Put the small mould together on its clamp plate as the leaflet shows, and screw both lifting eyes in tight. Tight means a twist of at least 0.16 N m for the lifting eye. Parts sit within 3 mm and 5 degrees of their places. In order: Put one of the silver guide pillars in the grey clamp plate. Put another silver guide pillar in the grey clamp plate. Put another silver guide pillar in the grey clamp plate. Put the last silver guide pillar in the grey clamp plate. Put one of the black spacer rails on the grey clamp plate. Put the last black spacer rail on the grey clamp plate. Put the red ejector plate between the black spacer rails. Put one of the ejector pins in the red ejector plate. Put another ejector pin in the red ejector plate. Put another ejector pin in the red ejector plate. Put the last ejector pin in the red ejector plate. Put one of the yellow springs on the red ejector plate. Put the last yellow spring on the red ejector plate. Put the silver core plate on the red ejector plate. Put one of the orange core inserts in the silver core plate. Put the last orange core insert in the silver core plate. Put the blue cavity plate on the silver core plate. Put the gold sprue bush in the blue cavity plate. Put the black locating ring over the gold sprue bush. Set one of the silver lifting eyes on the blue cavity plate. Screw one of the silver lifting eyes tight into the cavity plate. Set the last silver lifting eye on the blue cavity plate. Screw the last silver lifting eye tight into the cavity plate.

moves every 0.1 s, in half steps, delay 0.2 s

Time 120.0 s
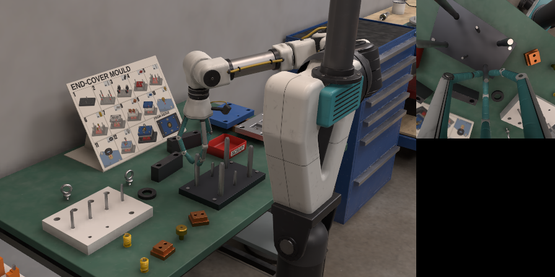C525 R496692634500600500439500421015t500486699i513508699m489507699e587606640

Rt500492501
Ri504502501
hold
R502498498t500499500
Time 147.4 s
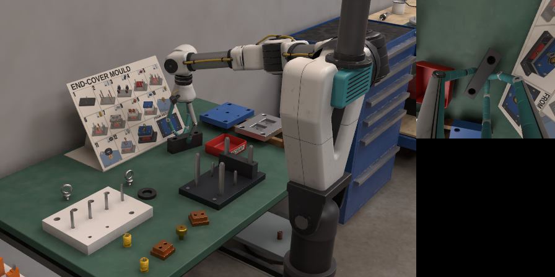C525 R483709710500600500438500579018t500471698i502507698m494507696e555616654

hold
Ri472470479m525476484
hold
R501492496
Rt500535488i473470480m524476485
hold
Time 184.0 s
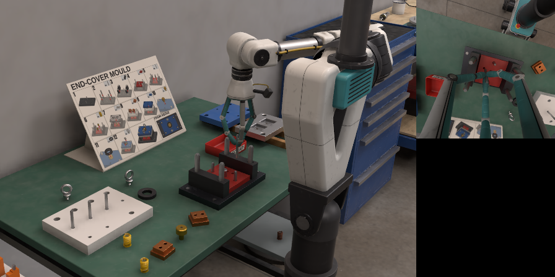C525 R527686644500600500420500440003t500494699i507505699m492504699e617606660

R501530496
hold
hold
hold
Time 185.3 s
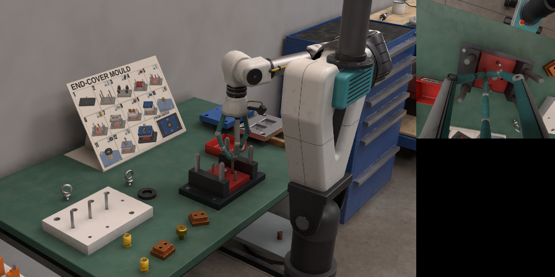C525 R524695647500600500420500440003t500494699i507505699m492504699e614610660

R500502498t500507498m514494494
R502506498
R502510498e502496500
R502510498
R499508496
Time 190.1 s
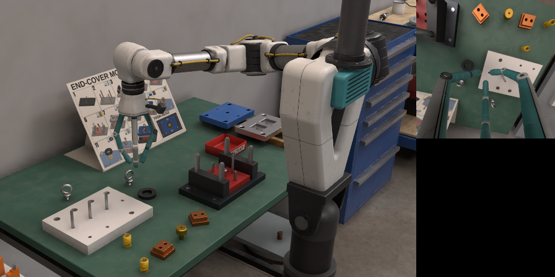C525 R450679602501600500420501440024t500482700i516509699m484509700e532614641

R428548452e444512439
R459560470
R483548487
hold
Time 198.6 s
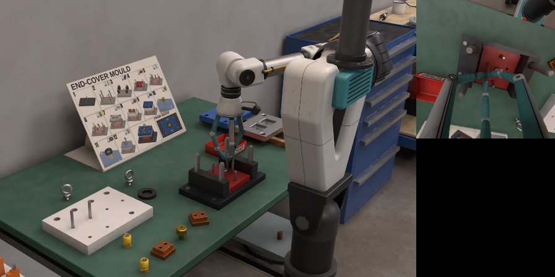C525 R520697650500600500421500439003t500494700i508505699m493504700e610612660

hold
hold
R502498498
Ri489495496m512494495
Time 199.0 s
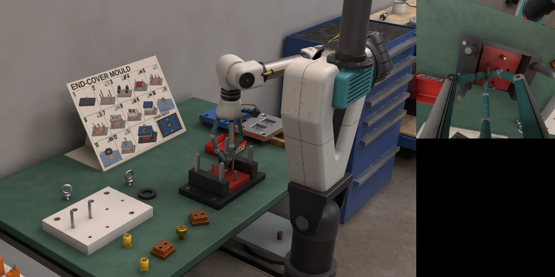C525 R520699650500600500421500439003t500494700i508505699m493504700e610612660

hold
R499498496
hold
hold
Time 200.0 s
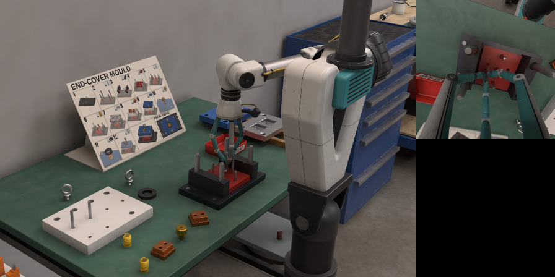C525 R520699650500600500421500439006t500493700i509506699m491505700e610612660

Rt500492500i505503500m495503500
hold
Ri503501500
Ri500500501
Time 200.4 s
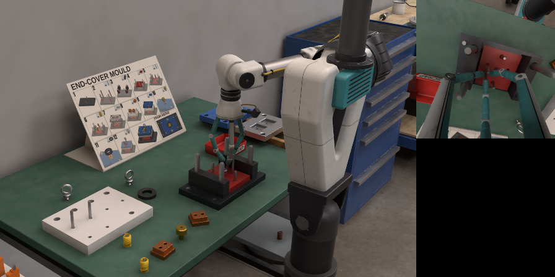C525 R520699650500600500421500439018t500485700i514509699m487508700e610612660

hold
hold
hold
R502470498
R499442496t500498500i502501500m498501500
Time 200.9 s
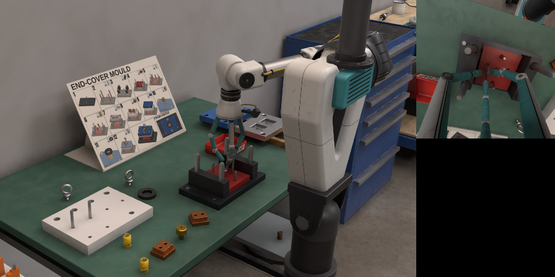C525 R520699650500600500421500439020t500484700i514508700m486508700e610612660

R492406492500502500500
R482392483500506500500t500498500
R453406463500510500500
R426436442500512500500
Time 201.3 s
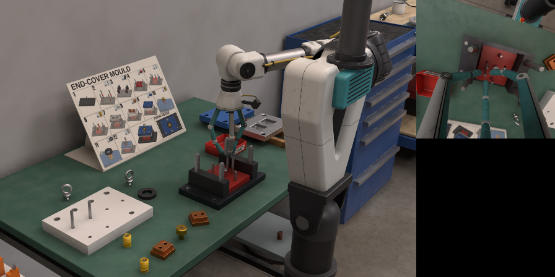C525 R519687649499600500420499440024t500482700i516509700m484509700e610609661

R402468425500514498500
R392486417500516498500e378522504
R387494414500518500500
R389496414500518500500
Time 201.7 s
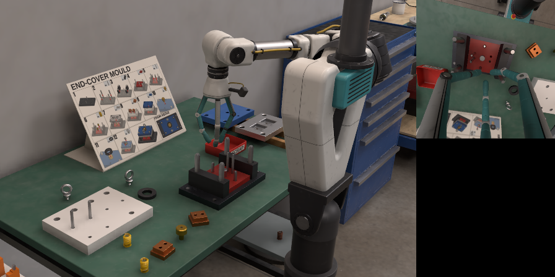C525 R505679639500600500416500446024t500482700i516509700m484509700e593611662

R389498414500518500500
R390498416500518500500
R390498416500518502500
R390498416500518502500
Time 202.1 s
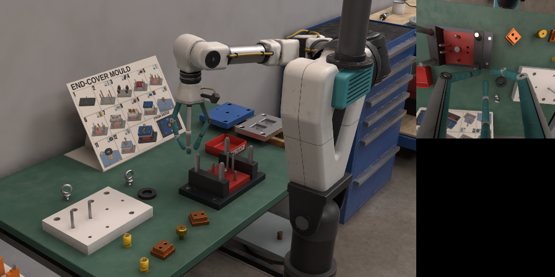C525 R486679625500600500411500455024t500482700i516509700m484509700e570615659

R389496414500518502500
R389496414500516502500e380500446
R389496414502516502500e385496441
R390498416502516502500
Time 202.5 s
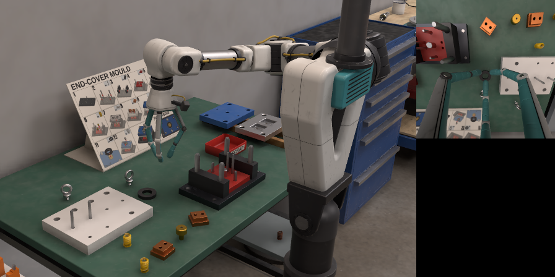C525 R468679611500600500406500465024t500482700i516509700m484509700e549617651

R391498413500518502500
R390498416500518502500
R390498416500518502500
R391500415500516502500
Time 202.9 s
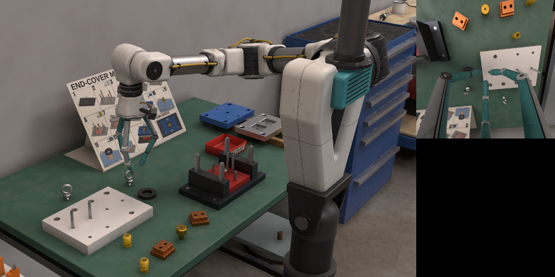C525 R449679598500600500403500474024t500482700i516509700m484509700e530617639

R396512416500516502500
R404528425500516502500
R431548445500514502500
R460560468
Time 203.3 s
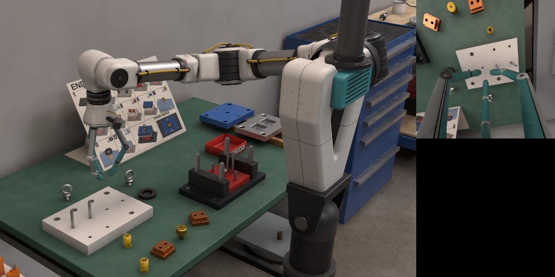C525 R431681584501600500401501483024t500482700i516509700m484509700e515616622

R484548485
hold
hold
hold
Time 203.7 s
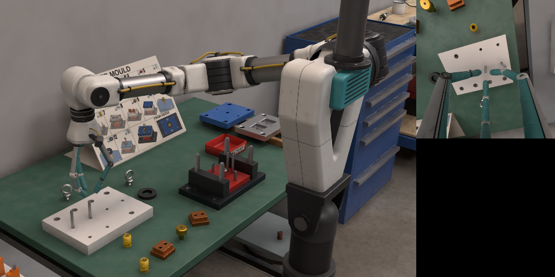C525 R426689581500600500401500487024t500482700i516509700m484509700e511619615

hold
R500516498
R500534500e501512494
R502552500e500518492
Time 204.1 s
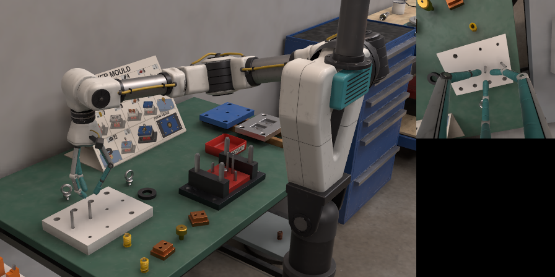C525 R426690581500600500401500487024t500482700i516509700m484509700e512620615

R502558498
R502558498
R500550498
R500534498
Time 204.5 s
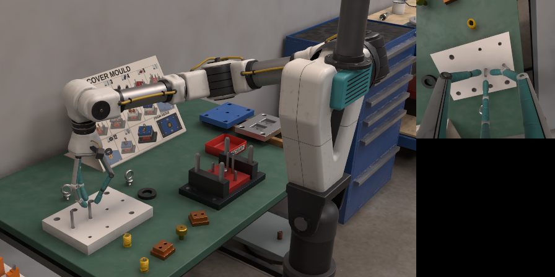C525 R426699581500600500401500487024t500482700i516509700m484509700e512623614

hold
R501504496
Rt500503500i497498500m504498500
Rt500505500i495497500m505497500
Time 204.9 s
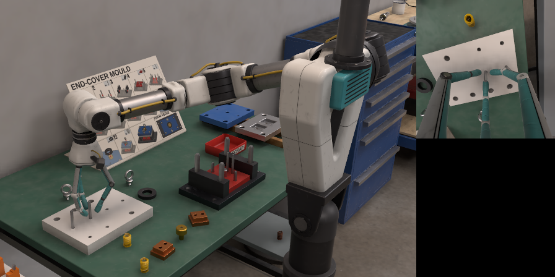C525 R426704581500600500401500487024t500482700i516509700m484509700e512625613

Rt500505500i495497500m505497500
Rt500505500i495497499m506496499
Rt500505500i495497499m505497499
Rt500505500i495497500m505497500
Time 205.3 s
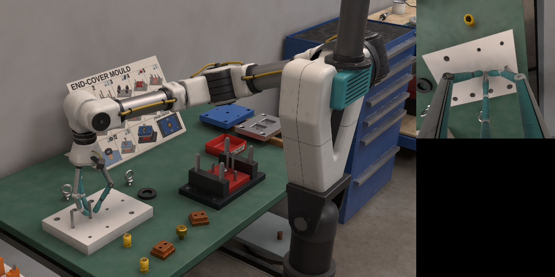C525 R426704581500600500401500487011t500488700i510506700m490506700e512625613

Rt500505500m504497500
Rt500503498i496498498m504497498
Rt500507497i491494495m509495495
Rt500509496i488492494m512493494
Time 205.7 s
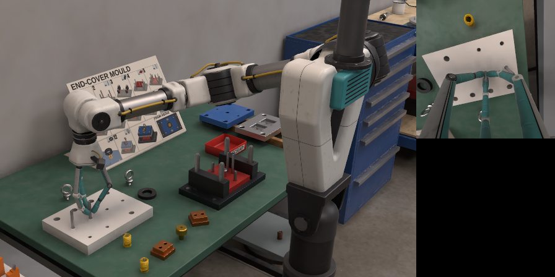C525 R426704581500600500401500487005t500491700i508505700m493504700e512625613

Ri489493495
hold
hold
R500480498
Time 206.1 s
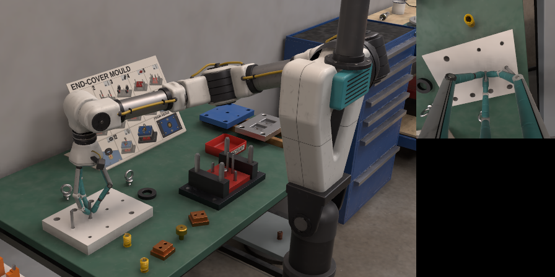C525 R426704581500600500401500487003t500491699i507504699m494504699e512625613

R502462498
R500444498
R502432498
R502410498
R502388498e491444516
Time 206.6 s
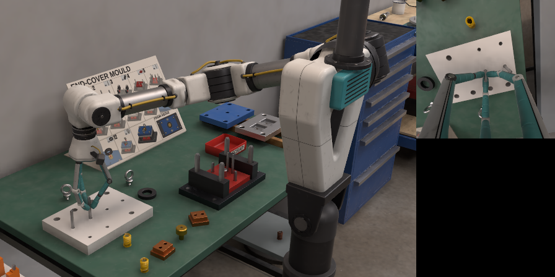C525 R426699581500600500401500487003t500491699i507504699m494504699e512624614

R507372503
R520372508
R552398523
R585432541
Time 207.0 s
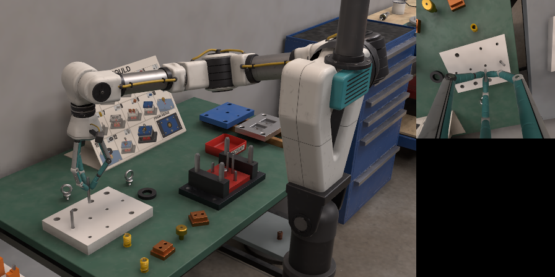C525 R426683581499600500401499487003t500491699i507504699m494504699e511616617

R609464558e579486601
R621484566e593480607
R625494567e602482603
R627500565
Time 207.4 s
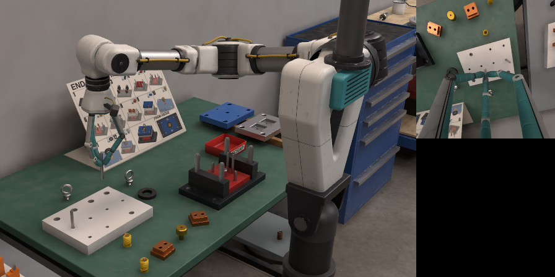C525 R440669588499600500401499487003t500491699i507504699m494504699e523610634

R626500563
R624498563
R625498565
R625498565
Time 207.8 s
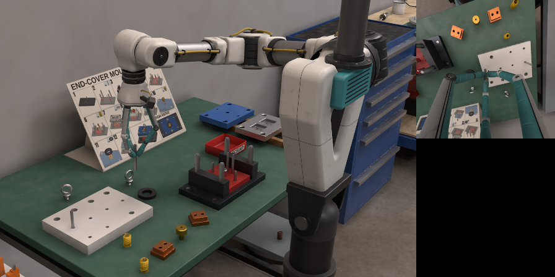C525 R460669600499600500401499487003t500491699i507504699m494504699e541610649

R625498565
R625498565
R625498565e642488541
R625498565e644480532
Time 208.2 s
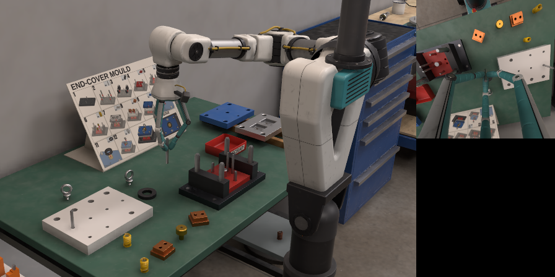C525 R481669612499600500401499487003t500491699i507504699m494504699e563611658

R624498563
R622502562
R613522557
R597550549i489493495m512495495
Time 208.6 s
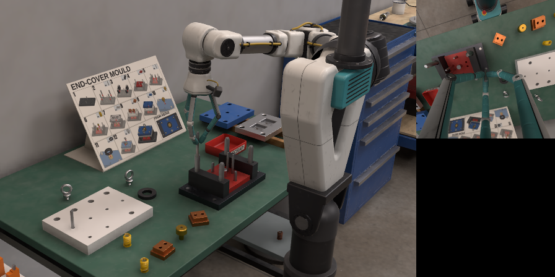C525 R502669623499600500401499487003t500491699i507504699m494504699e587608663

R564586533
R534610515
R511612504
R503596497
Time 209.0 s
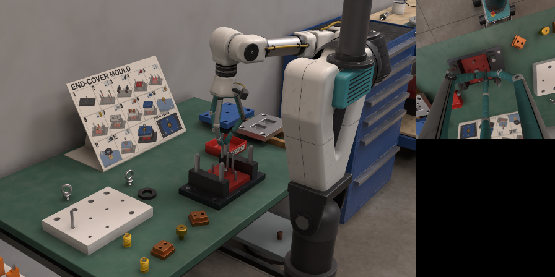C525 R516679631499600500401499487003t500492699i507504699m494504699e603610662

R501562496
hold
hold
hold
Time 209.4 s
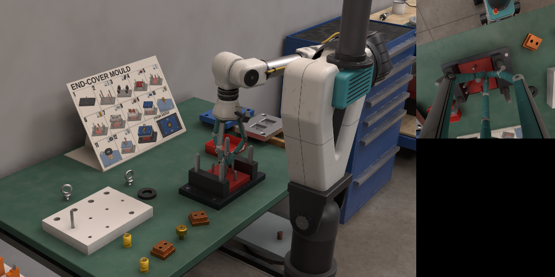C525 R517693632500600500401500487003t500492699i507504699m494504699e604615660

hold
R487502505
R476504513
R476504513
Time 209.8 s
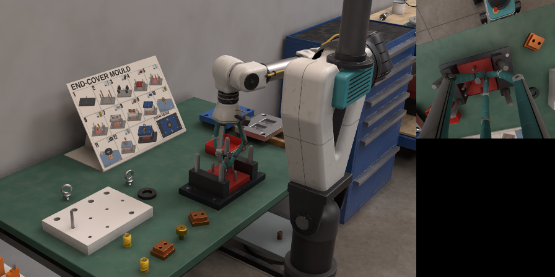C525 R517694632500600500401500487003t500492699i507504699m494504699e603615660

hold
hold
hold
hold
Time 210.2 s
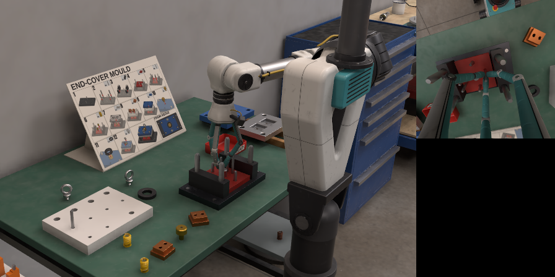C525 R514695634500600500401500487003t500492699i507504699m494504699e601616660

R500502498t500508497i488493494m511494495
R500506498
R500508498
R499510496
R501510496
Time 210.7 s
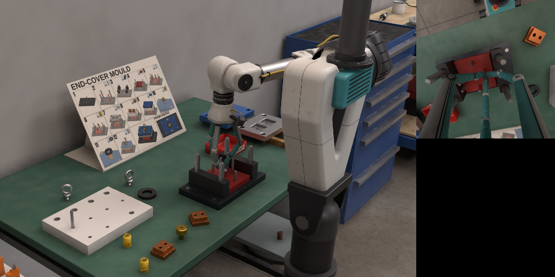C525 R514696634500600500401500487003t500492699i507504699m494504699e601616660

R501510496
R502510498
R500510498
hold
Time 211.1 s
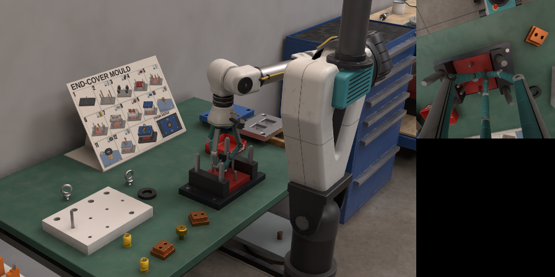C525 R514698634500600500401500487003t500492699i507504699m494504699e601617660

hold
hold
hold
Rt500504499i494496498m505497498
